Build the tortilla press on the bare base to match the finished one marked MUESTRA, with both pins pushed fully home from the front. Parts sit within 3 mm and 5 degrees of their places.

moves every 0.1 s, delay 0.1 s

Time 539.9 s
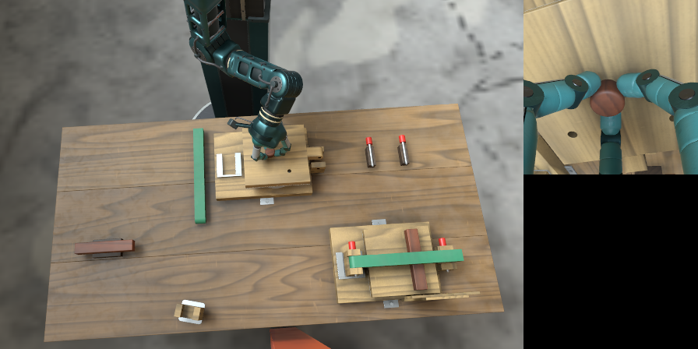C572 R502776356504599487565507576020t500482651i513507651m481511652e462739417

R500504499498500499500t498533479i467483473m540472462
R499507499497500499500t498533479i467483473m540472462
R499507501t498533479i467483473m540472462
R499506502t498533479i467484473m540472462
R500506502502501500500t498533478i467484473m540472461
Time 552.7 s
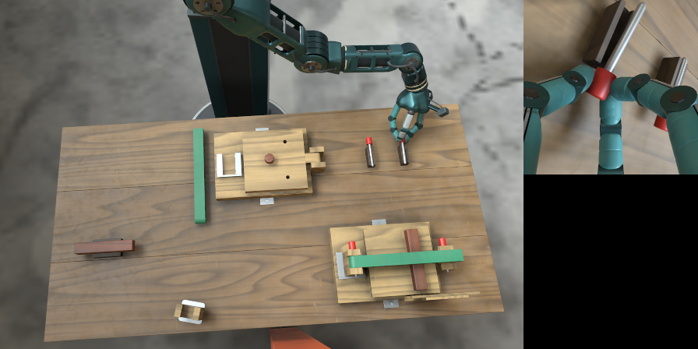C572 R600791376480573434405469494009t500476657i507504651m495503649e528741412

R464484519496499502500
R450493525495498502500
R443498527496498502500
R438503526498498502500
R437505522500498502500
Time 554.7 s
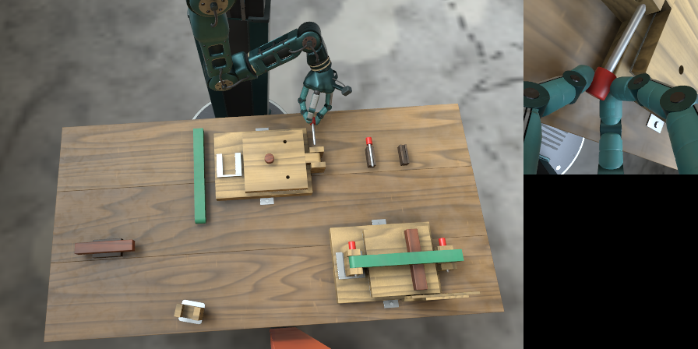C572 R533790388480570431408463489009t500476657i507504651m495503649e467764411

R500500495500497500500
R501500495500498500500
R501500494
R500500494500499499500
hold
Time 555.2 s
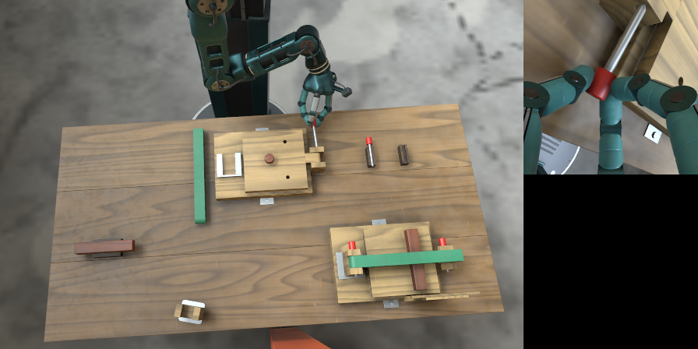C572 R533790386483570431409463484008t500476657i507504651m495503648e465764411

R500500495
hold
hold
R500500499
R499500501
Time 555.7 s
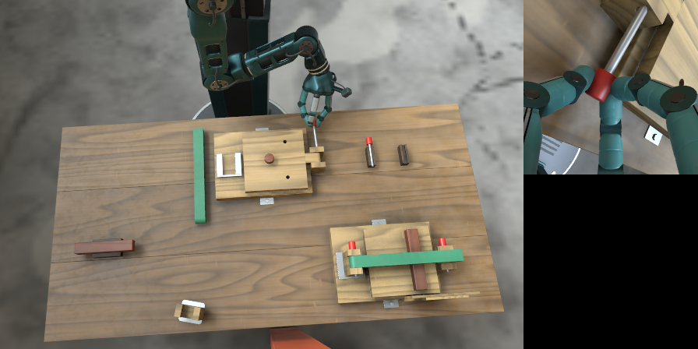C572 R533790386484570431408463484008t500476657i507504651m496503648e464764411

R499500503
R499500505
hold
R501500503
hold
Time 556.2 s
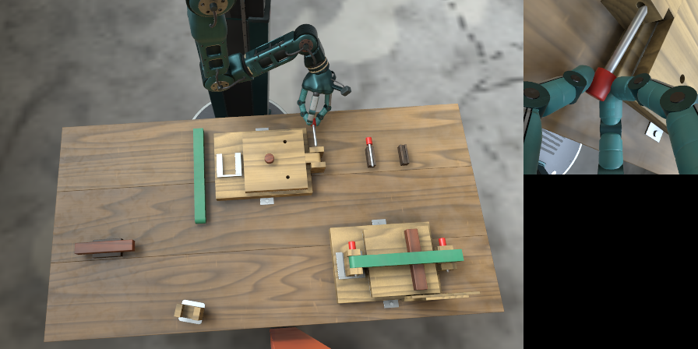C572 R533790387484570430408463484008t500476657i508504651m496503648e464764410

R500500500
hold
R500499499501499501500
R501498498501498501500
R502498497501498500500
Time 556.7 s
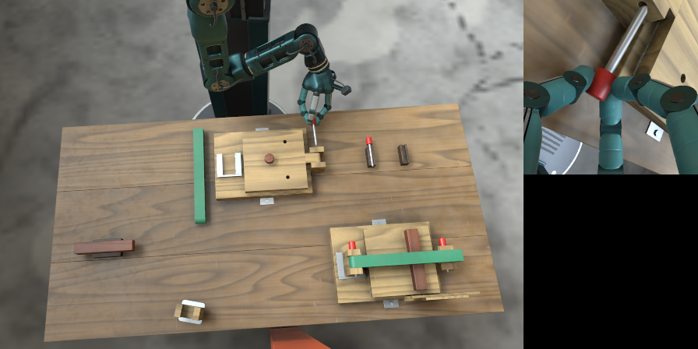C572 R533790387484570431409463483008t500476657i508504651m496503648e465764411

R501499496501498500500
R500499495
R500500495
hold
hold
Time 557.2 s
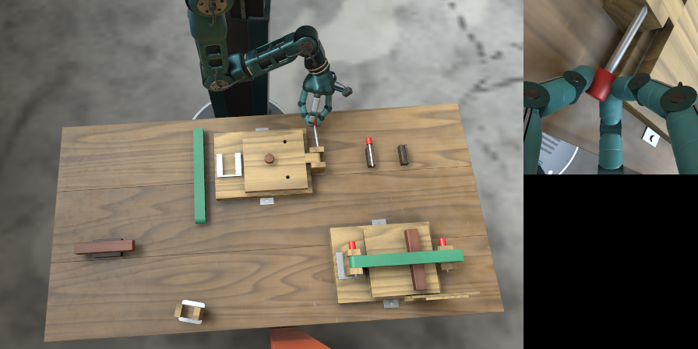C572 R533790386486571431409463480008t500476657i507504651m496503648e464764411

R500500500
R500500503
R500500505
R500500506
hold
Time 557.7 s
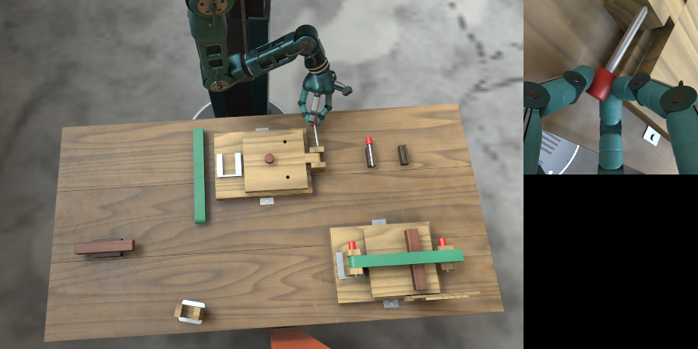C572 R533790387486571431409463481008t500476657i508504651m496503648e465764411

hold
hold
R498501499
R497503498
R497503497
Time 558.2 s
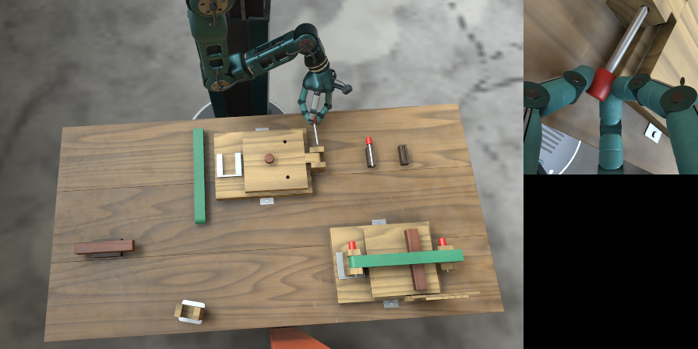C572 R533790387485571431409463481008t500476657i508504651m496503648e464764410

R499502496
R500501495
R500501495
R500500497
hold
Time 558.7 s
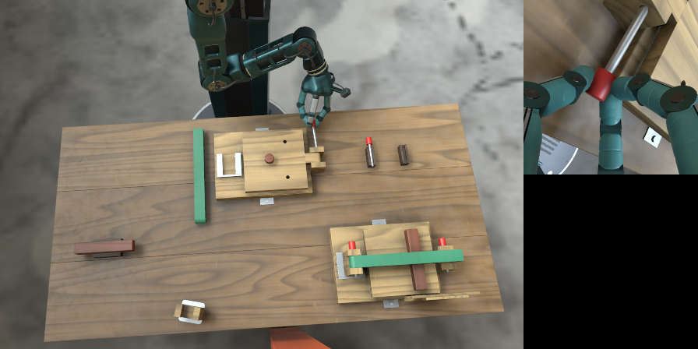C572 R533791385485571431409463481008t500476657i507504651m496503648e463763410

hold
hold
R500500501
R500500503
R500500505
R500500506
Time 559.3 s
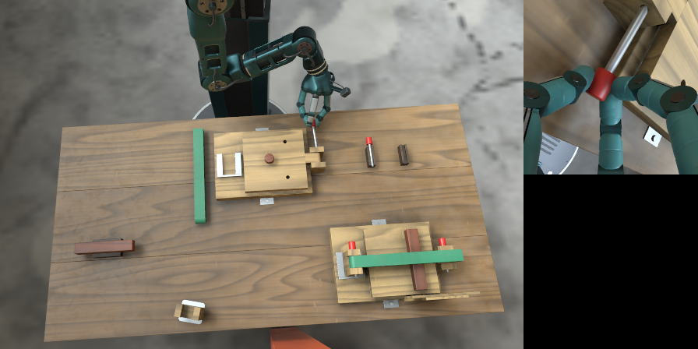C572 R532791386486571431409463481008t500476657i508504651m496503648e463763410

hold
R500499502
hold
R500500500
hold
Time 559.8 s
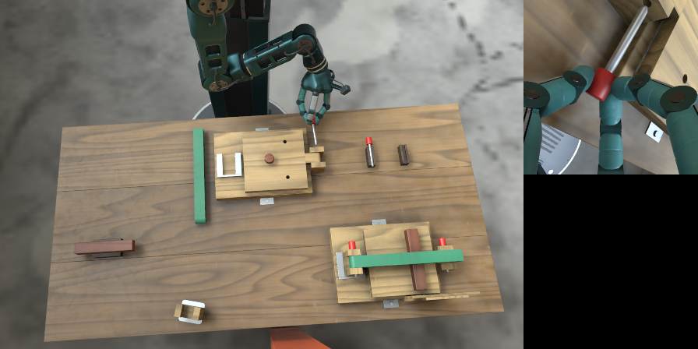C572 R532791388486571431409463481008t500476657i508504651m496503648e463764410

R501498499
R503496498
R504495497500500499500
R504496496
R502497495
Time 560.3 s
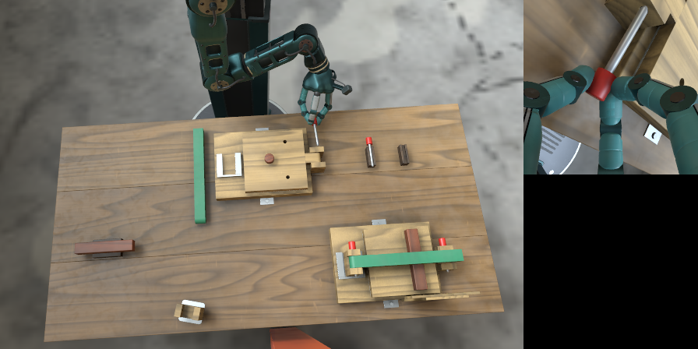C572 R534789386486571431409463481008t500476657i508504651m496503648e465764411

R501499494
hold
R500500497500500500500
hold
hold
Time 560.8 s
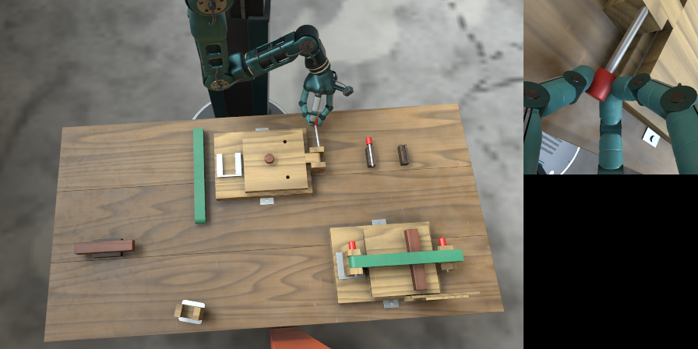C572 R534789386486572432409464480008t500476657i507504651m496503648e465764411

R500500500
R500500503
R500500505
R500500506
hold
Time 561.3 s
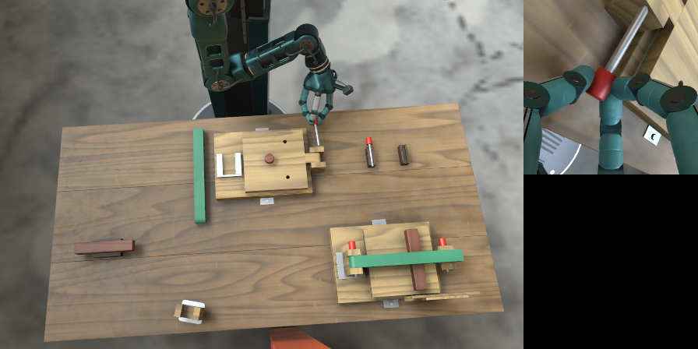C572 R534789387486571431409464481008t500476657i508504651m496503648e465764411

R499500502
hold
hold
R500502499
R500504498
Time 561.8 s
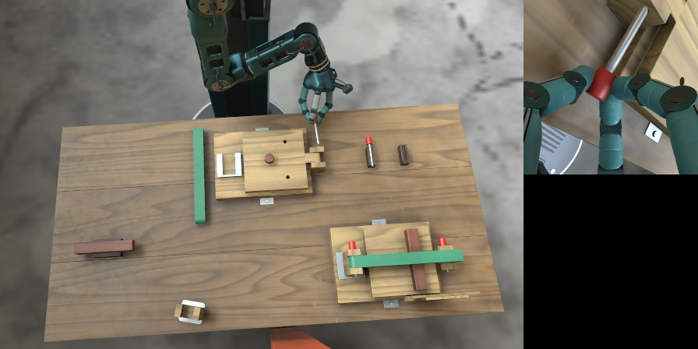C572 R534789388486571431409464481008t500476657i508504651m496503648e465764411

R499504496
R499503495
R500501494500499500500
R500500495
hold
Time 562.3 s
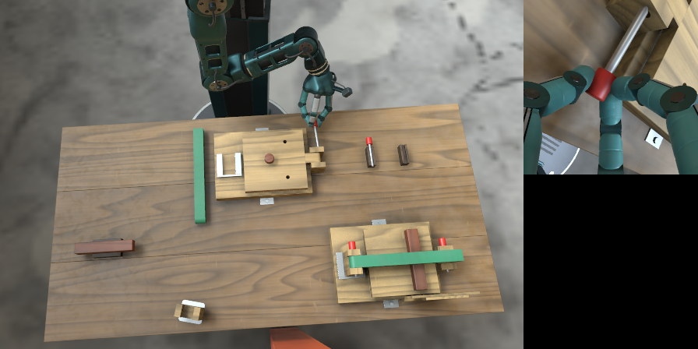C572 R534791386486572432409463480008t500476657i507504651m496503648e464764411

R501500497
R501500497
hold
hold
R500500500
R500500503
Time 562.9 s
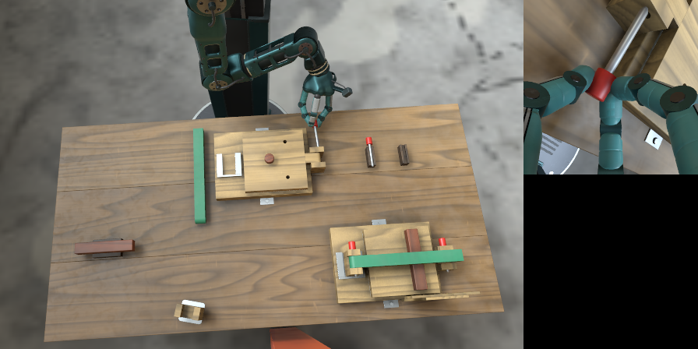C572 R534790386487571431409464480008t500476657i508504651m496502648e464764411

R500500505
R500500506
hold
hold
hold
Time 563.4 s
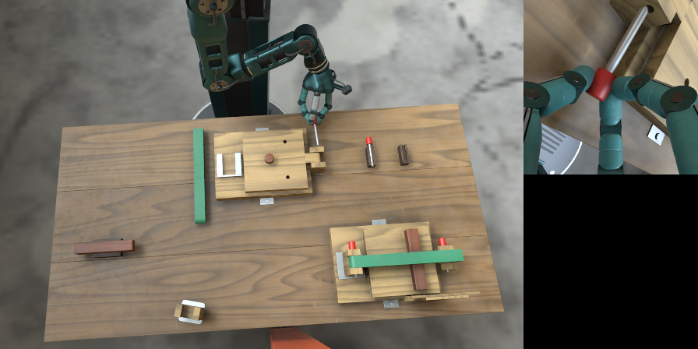C572 R534791388487571431409463480008t500476657i508504651m496502648e464764410

hold
R499498499
R497497498500501501500
R496497497
R498498496
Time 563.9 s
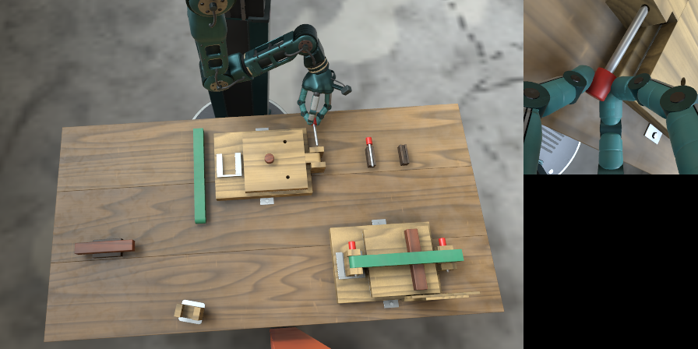C572 R533790387485571431409463481008t500476657i508504651m496502648e464764410

R499499495
R500500495
hold
hold
R500500500
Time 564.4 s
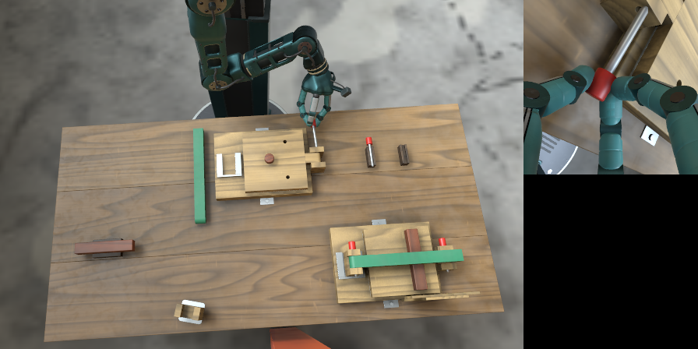C572 R533790386485571432409463481008t500476657i507504651m496502648e464764411

R500500503
R500500506
R500500506
R500500504
hold
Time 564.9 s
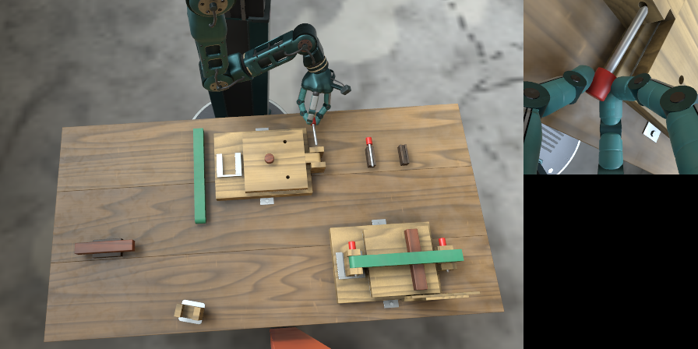C572 R532790388485571431409463481008t500476657i508504651m496502648e464764410

hold
hold
R499502499
R499504498
R499505497500500499500
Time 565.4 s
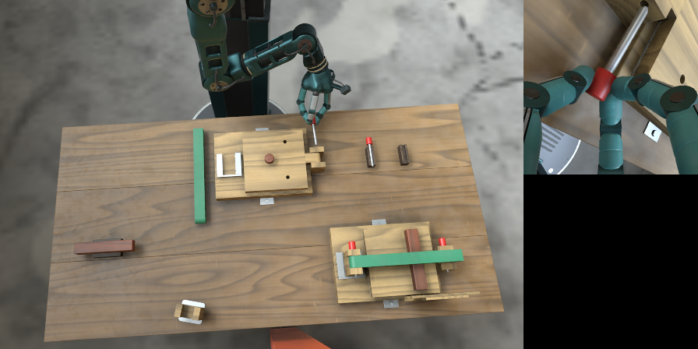C572 R532791387485571431409463481008t500476657i508504651m496502648e463764410

R499504496
R499502494
R500500494
R500500496
R500500499
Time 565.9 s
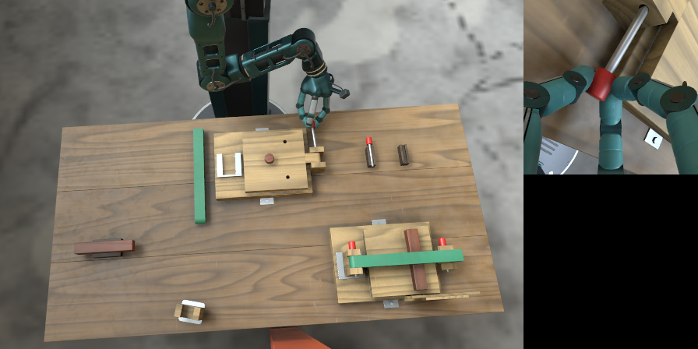C572 R532792385486571431409464481008t500476657i508504651m496502648e462763410

hold
hold
R501499497502501500500
R502497493503502500500
R503497491503502500500
R502498490503501500500
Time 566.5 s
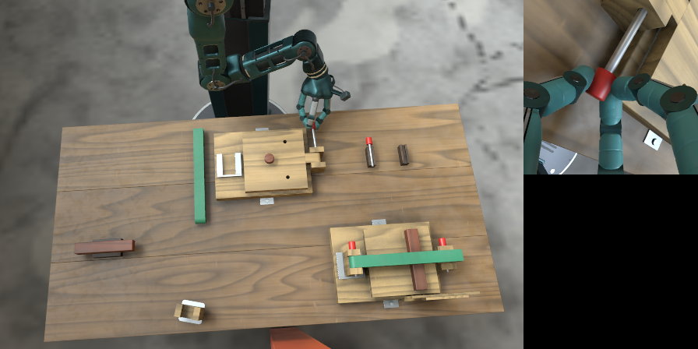C572 R533791383485573434409464481008t500476657i508504651m496502648e463764411

R501499489
R501499488500501500500
R501499488
R501500488
R500500488
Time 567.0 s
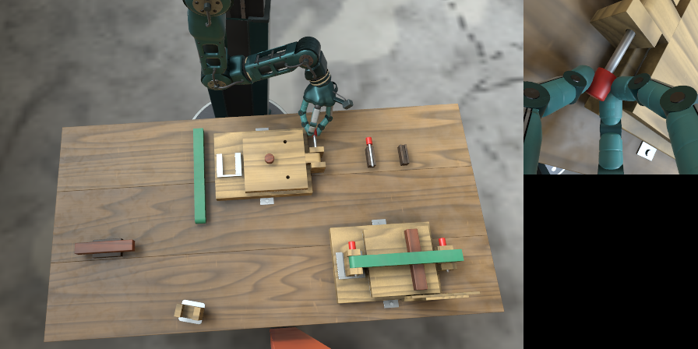C572 R533791377484575435408464482008t500476657i508504651m496502648e465764412

R500500488
R500500487
R500500487
R500500488
R500500489
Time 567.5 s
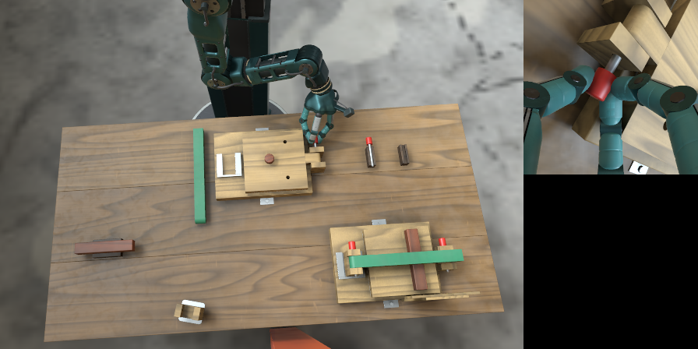C572 R534791371484575435408464482008t500476657i508504651m496502648e466764412

hold
hold
hold
Rt500507497i493496496m505497499
Rt500486497m508495498
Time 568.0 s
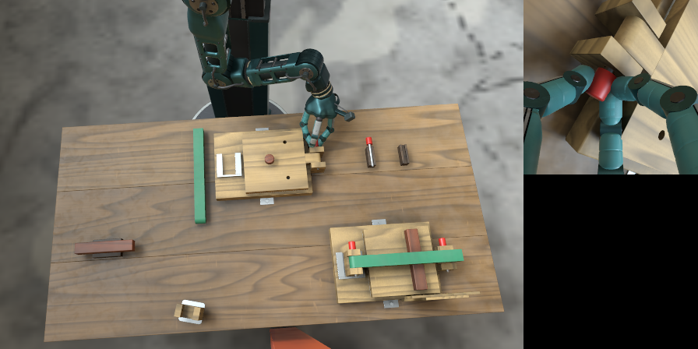C572 R534790369483575435408464482008t500476657i508504651m496502648e466764412

Rt500489496m511494496
R500501499500499500500t500489495m514492493
Rt500486499m516491489
Rt500491502m516491487
Rt500498502m507496493
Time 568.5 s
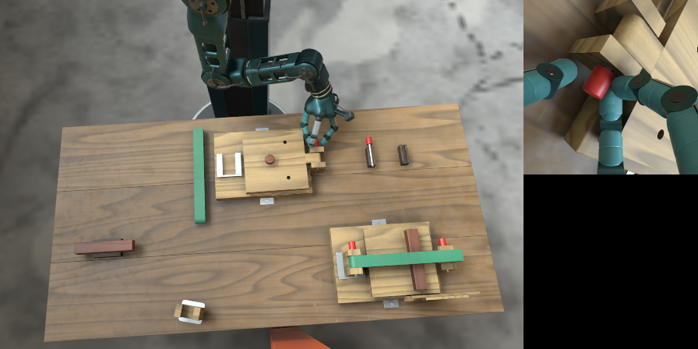C572 R534791369484574435409464482021t500456654i508505652m498501649e466764412

R501500498t500506500m503498496
Rt500506499
Rm505497495
Rm507496494
Rt500501500m509495492
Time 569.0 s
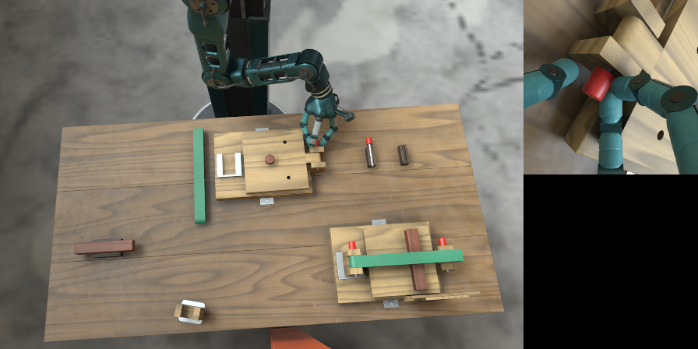C572 R534790369484574435409464482017t500462654i508504651m497502648e466764412

Rm511493491
R500501500m513492490
R499501506m515491489
R498501512m515491490
R499501517m514492491
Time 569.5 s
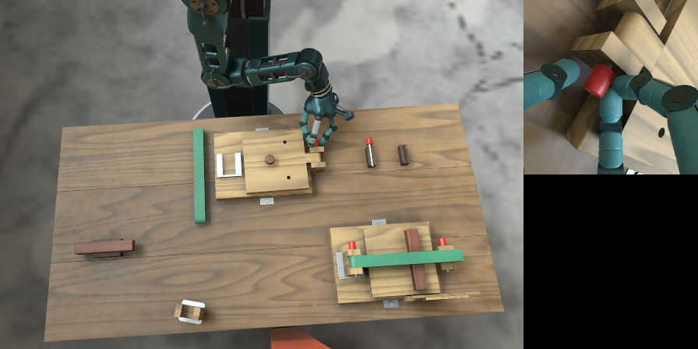C572 R533791371484574435409464482016t500463654i510506652m500500646e465764412

R501501518m510494493
R506504513t500501499m499500500
R510507506t500502499m491505506
R509506499m489506508
R505503494
